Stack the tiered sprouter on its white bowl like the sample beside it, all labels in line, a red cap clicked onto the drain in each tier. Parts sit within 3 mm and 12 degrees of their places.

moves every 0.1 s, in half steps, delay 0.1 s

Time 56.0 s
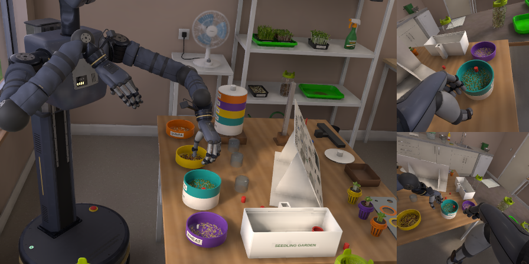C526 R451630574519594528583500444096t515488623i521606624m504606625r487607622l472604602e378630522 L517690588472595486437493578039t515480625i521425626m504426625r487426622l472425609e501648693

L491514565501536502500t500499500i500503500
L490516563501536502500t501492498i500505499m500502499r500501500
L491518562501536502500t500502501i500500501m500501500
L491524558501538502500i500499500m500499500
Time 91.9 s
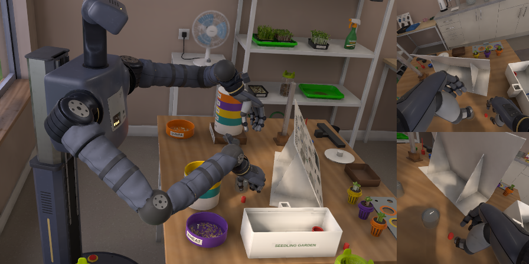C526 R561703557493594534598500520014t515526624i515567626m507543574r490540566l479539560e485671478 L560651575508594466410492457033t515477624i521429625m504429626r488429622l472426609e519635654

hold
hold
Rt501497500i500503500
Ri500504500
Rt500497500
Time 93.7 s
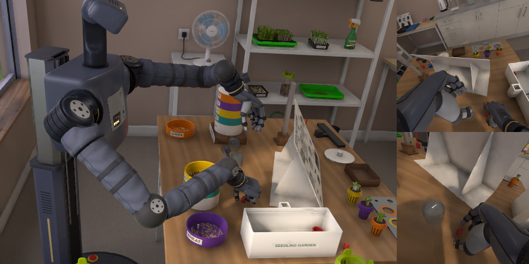C526 R560715561493594534598500519019t515523625i515571626m507543574r490540566l479539560e483675482 L560651575508594466410492457033t515477624i521429625m504429626r488429622l472426609e519635654

hold
Rt500505500i500494500
Rt500506500i500493500
Rt500506500i500493500
Rt500505500i500493500
Rt500504500i501493500
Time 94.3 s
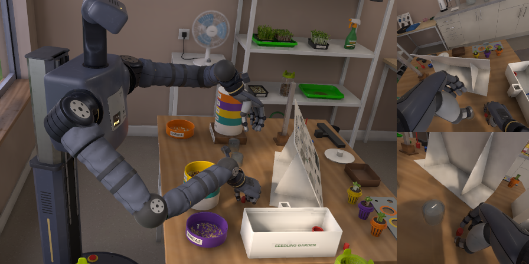C526 R560715561493594534598500519010t515529625i515564626m507543574r490540566l479539560e483675482 L560651575508594466410492457033t515477624i521429625m504429626r488429622l472426609e519635654

Rt500504500i501493500
Ri501494500
Rt500505499i500494498
Rt501509497i502491496m500500497r500501498l500500498
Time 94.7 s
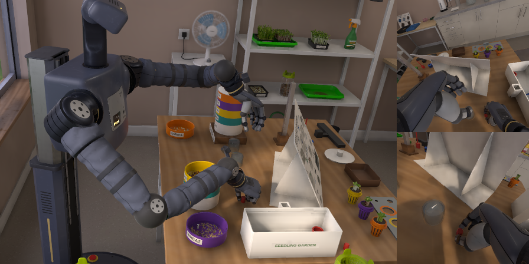C526 R560714561493594534598500519005t515531625i516558627m507543574r490540566l479539560e483675482 L560651575508594466410492457033t515477624i521429625m504429626r488429622l472426609e519635654

Rt501513496i502489495r500500497l501500497
Rm500500497r500500497
R500498500t502513496i502488496m500500497r500500497l501501498
R500496500i502488496m500500497r500500497l500500498
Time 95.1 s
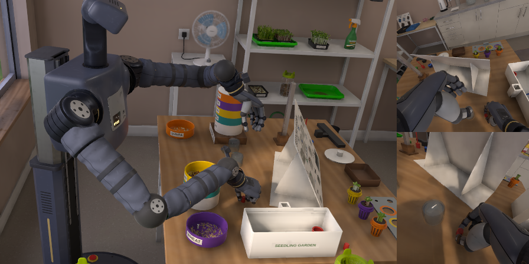C526 R560715561493594534598500519003t514532624i516557625m507544571r490540563l479540557e483675482 L560651575508594466410492457033t515477624i521429625m504429626r488429622l472426609e519635654

R500490500m500500497r500500497l500500498
R498482501
R500466500t502511497m500500497r500501497l500501498
R501450497
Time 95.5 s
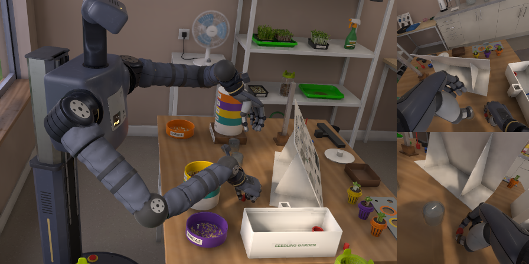C526 R560712561493594534598500519003t514533624i516558626m507544568r490540560l479540554e484674481 L560651575508594466410492457033t515477624i521429625m504429626r488429622l472426609e519635654

R504434482500510500500t503511497m500500497l500501498
R506422467500522500500m500500497r499501498l500501498
R510420453501526502500
R513424445499524503500m500501498r500501499e511466471
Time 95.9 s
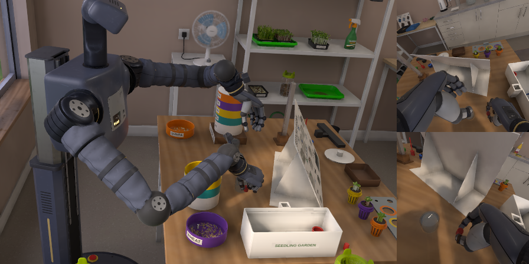C526 R561697556497594535600500508003t515533624i517558626m507544564r490541557l478541552e485669478 L560651575508594466410492457033t515477624i521429625m504429626r488429622l472426609e519635654

R515426441498524501500
R518428442500524500500r500502499
R522430442500524500500
R528432443500524500500
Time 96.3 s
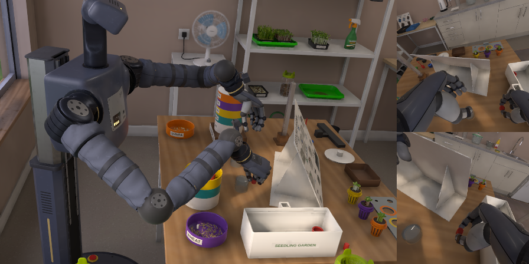C526 R565681544503594535599500490003t515533624i517558626m507545562r490543556l478542551e487662472 L560651575508594466410492457033t515477624i521429625m504429626r488429622l472426609e519635654

R535432444500524500500
R540436445498526501500
R542448451498528501500
R539464460499528498500
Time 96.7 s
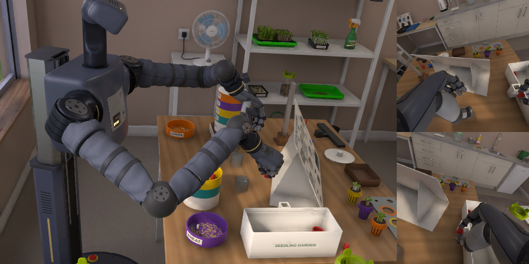C526 R573667532509594533596501471003t515533624i517558626m507545562r490543556l478542551e491654472 L560651575508594466410492457033t515477624i521429625m504429626r488429622l472426609e519635654

R523482476499518498500
R507492492
hold
hold
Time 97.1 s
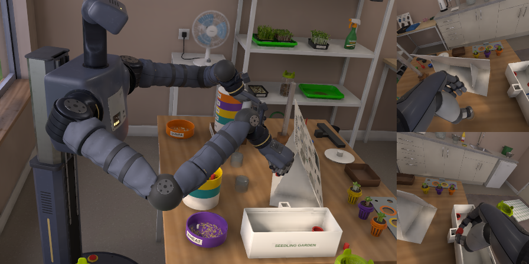C526 R577663527513594532592500461003t515533624i517558626m507545562r490543556l478542551e492653473 L560651575508594466410492457033t515477624i521429625m504429626r488429622l472426609e519635654

hold
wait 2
R501502502
hold
hold
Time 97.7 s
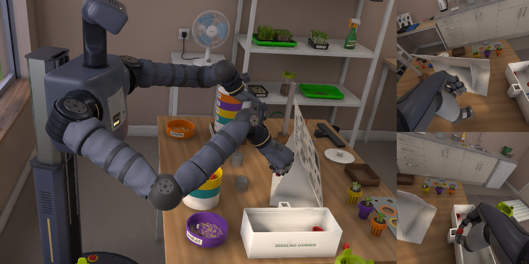C526 R578664527513594532592500461003t515533624i517558626m507545562r490543556l478542551e493653473 L560651575508594466410492457033t515477624i521429625m504429626r488429622l472426609e519635654

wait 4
Rt503512497i501488496
hold
hold
hold
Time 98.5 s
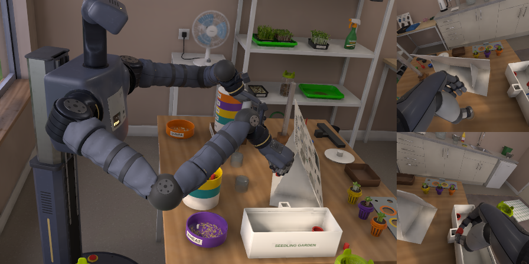C526 R578664527513594532592500461003t517533624i516558626m507545562r490543556l478542551e493653473 L560651575508594466410492457033t515477624i521429625m504429626r488429622l472426609e519635654

hold
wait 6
R498502501
Rt500511496
R500500500
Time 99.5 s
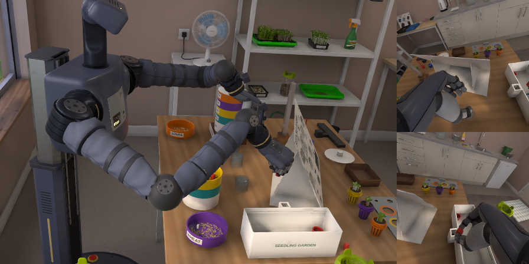C526 R577664528513594532592500461003t517533624i516558626m507545562r490543556l478542551e492653473 L560651575508594466410492457033t515477624i521429625m504429626r488429622l472426609e519635654

hold
hold
hold
hold
hold
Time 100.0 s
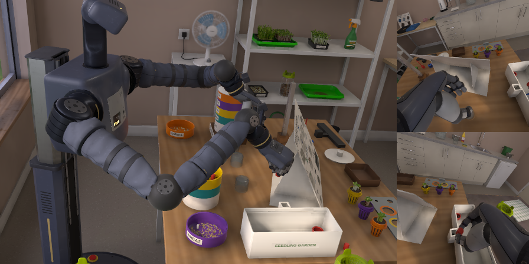C526 R577664527513594532592500461003t516533624i516558626m507545562r490543556l478542551e492653473 L560651575508594466410492457033t515477624i521429625m504429626r488429622l472426609e519635654

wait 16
R492480461e488488470 L488526470500498500500t500501500i500499500m500499500r500499500l500499500
R485460424e477480446 L475554439501496502500
R480452403e471478440 L468566422501496502500e522516444
R481458410 L469564421500496500500e519504444
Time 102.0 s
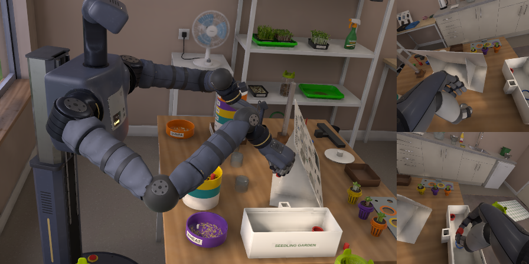C526 R575657515514594532592500461003t516533624i516558626m507545562r490543556l478542551e489650464 L556660565508594466411491455035t515478624i521428625m504428626r488428622l472426609e522638646

R489472447 L471562427500496500500e516516438
L470562430e512528431
L470562430500498500500e507532432
L472562429500496500500e504532429
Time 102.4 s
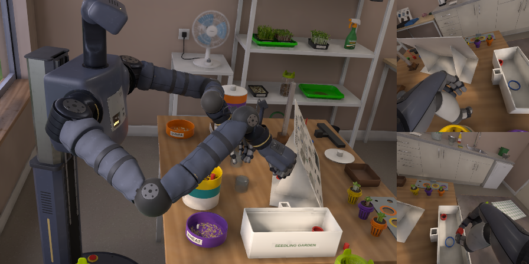C526 R574654508513594532592500461003t515533624i516558626m507545562r490543556l478542551e486648460 L549674549508594466412491453035t515478624i521428625m504428626r488428622l472426609e524643632

R499500498 L470562425
L467564425500498500500
R500498500 L469564428499498498500
L471568432499496498500
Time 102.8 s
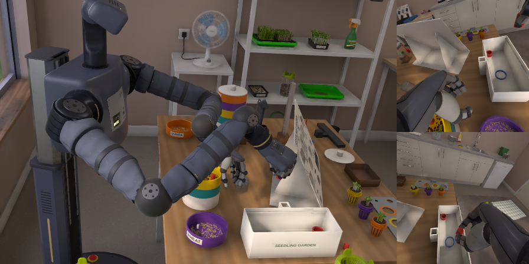C526 R573654508513594532592500461003t515533624i516558626m507545562r490543556l478542551e486648460 L543688533509594467413491451035t515478624i521428625m504428626r488428622l472426609e523651616

L474572437500496500500e483532436
L479570446500496500500e481528446
L487544468
L494516490
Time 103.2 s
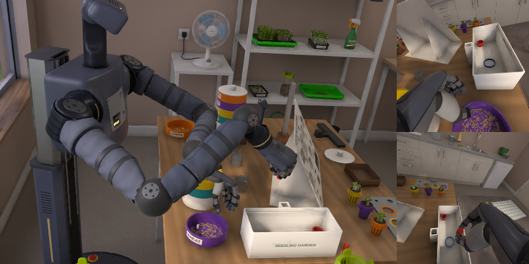C526 R574654508513594532592500461003t515533624i516558626m507545562r490543556l478542551e486648460 L538701521510594467415492449035t515478624i521428625m504428626r488428622l472426609e519657604

hold
hold
hold
hold
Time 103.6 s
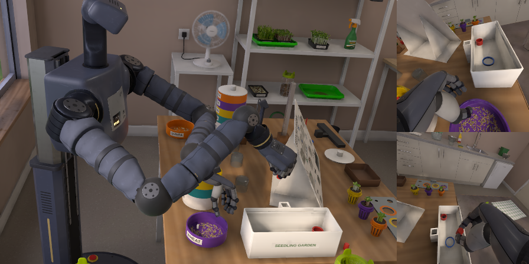C526 R574654508513594532592500461003t515533624i516558626m507545562r490543556l478542551e486648460 L538701522510594467415491449035t515478624i521428625m504428626r488428622l472426609e519657604

R499500498
hold
hold
L498518501
L498538501
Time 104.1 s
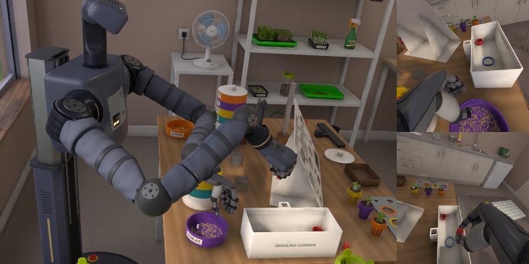C526 R573654508513594532592500461003t515533624i516558626m507545562r490543556l478542551e486648460 L538701522511594467415492449035t515478624i521428625m504428626r488428622l472426609e519658604

L500544500
L499540498
L498532501
L498522501
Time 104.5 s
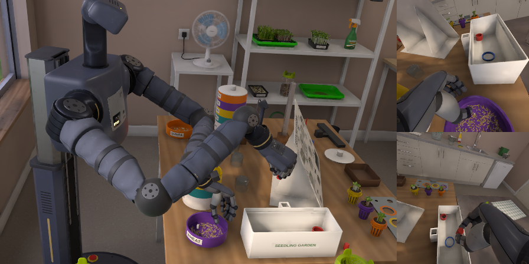C526 R573654508513594532592500461003t515533624i516558626m507545562r490543556l478542551e486648460 L538711522510594467415491449035t515478624i521428625m504428626r488428622l472426609e517662604

L500510500
hold
hold
hold
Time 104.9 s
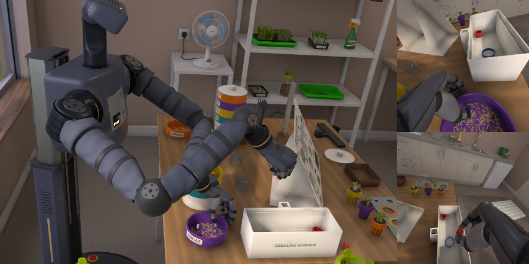C526 R573654508513594532592500461003t515533624i516558626m507545562r490543556l478542551e486648460 L538713522510594467415492449035t515478624i521428625m504428626r488428622l472426609e517663604

Lt500495500i500504500m500506500r500505500l500505500
hold
Lt500495500i500504501m500506500r500505500l501505500
Lt500495500i500504501m500506500r500505500l501506500
Lt500496500i500505500m500506500r500505500
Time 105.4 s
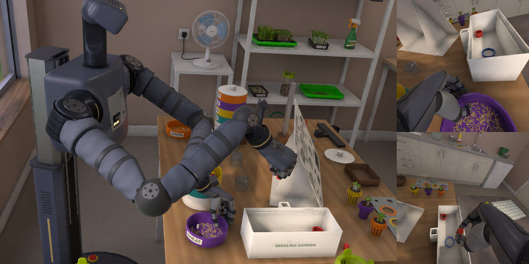C526 R573654508513594532592500461003t515533624i516558626m507545562r490543556l478542551e486648460 L538713522510594467415491449023t515472624i521433626m504436626r488434622l473432609e517663604

Lt500496500i500507500m500506500r500505500l500505500
Lt500496500i500507500m500506500r500505500l500505500
Lt500495500i500507500m500506500r500505500l500505500
Lt500495500i500507499m500506499r500505500l500506500
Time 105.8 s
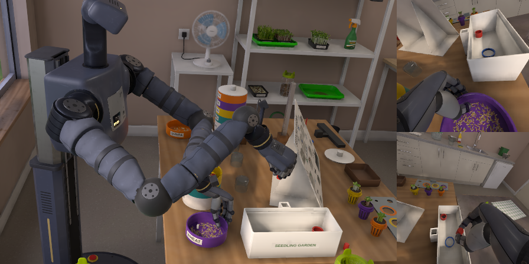C526 R573654508513594532592500461003t515533624i516558626m507545562r490543556l478542551e486648460 L538713522510594467415492449009t515467625i521442626m504443626r488441622l473439609e517663604

Lt500495500i500507499m500501499r500505500l500506500
Lt499495500i500506500r500505500l500506500
Lt499495500r500505500
Lt500494498i499504498m500502500r500506500l500505500
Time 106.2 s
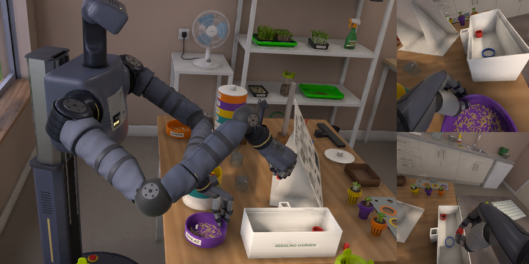C526 R573654508513594532592500461003t515533624i516558626m507545562r490543556l478542551e486648460 L538713522510594467415492449002t515462625i522447626m504445625r488447622l472446610e517663604

Lt502481492i498510495m500506498
L500496500t504470484i498517491m500509496e505492502
L500488500t505468483i499519490m500508496r501506497
R500498500 L500472500i498521490m501509496
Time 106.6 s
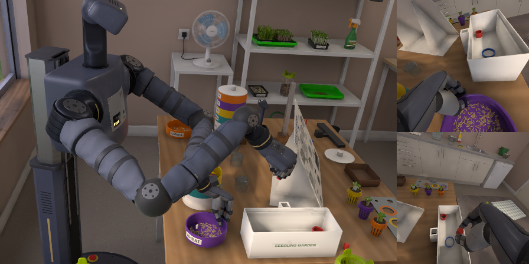C526 R573654508513594532592500461003t515533624i516558626m507545562r490543556l478542551e486648460 L538712522511594467415492449000t515459623i521447625m504447625r488451622l472450610e517662604

Rt501511497i502487495 L498458501l500501500
L500436504498506501500r500503499
L502414512498516501500e523456524
L501402522500522500500e526448538
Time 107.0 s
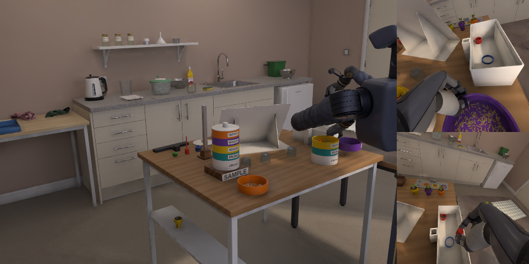C516 R688599747465594498494500600003t515532624i516557625m507545562r490543556l478542551e769593690 L690644709527594523581491442000t516459624i522447626m505448625r487452621l472451610e622601655

L471402484500526500500e444450499
L461408476498528500500r501504498e433452490
L452412471498532500500e425452480
L444422465500534500500e414458467
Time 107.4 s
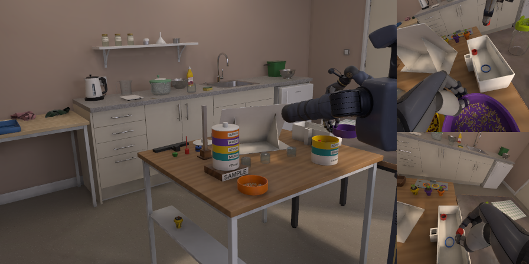C516 R688599747465594498494500600003t515532624i516557625m507545562r490543556l478542551e769593690 L682623704530594516567491426000t516459624i522447626m505448625r487453621l472451610e608590654

L434432460500534500500e407464453
L424446456498534500500e402472437
L415462455498534500500e399478419
L412480457500532498500
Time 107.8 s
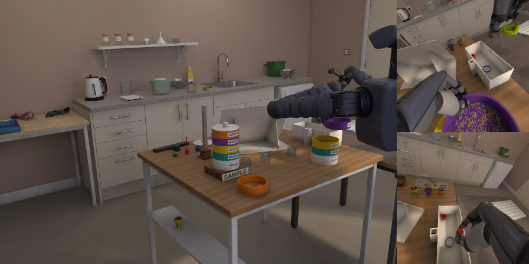C516 R688599747465594498494500600003t515532624i516557625m507545562r490543556l478542551e769593690 L666612694533594508546492411000t516459624i522447626m505448625r487453621l472451610e588584640

L408498459500530498500
L414526467498526500500
L431554476498522500500
L455556486500514500500
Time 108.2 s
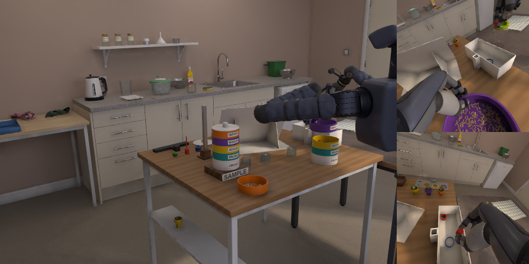C516 R687599747466594498494500600003t515532624i516557625m507545562r490543556l478542551e769593690 L648617687535594501527491404000t516459624i522447626m505448625r487453621l472451610e572586618

L482530495500506500500
L498506500
hold
hold
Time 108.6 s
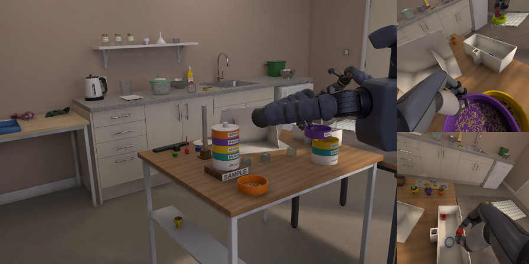C516 R688599747465594498494500600003t515532624i516557625m507545562r490543556l478542551e769593690 L646621686535594500524491403000t516459624i522447626m505448625r487453621l472451610e570587614

L523502511498502500500
L545506520498504500500
L555510523498506502500
L549512523500506502500i497521489r501503499e531508548
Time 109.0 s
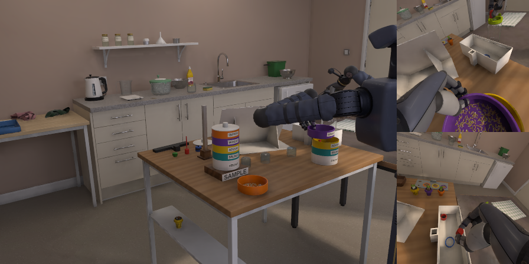C516 R687599747466594498494500600003t515532624i516557625m507545562r490543556l478542551e768593690 L653622689534594498522490403000t516459624i522447626m505448625r487453621l472451610e575589622

L537514516e522504533
L523512509500502500500
L510512503500502500500
L504512502
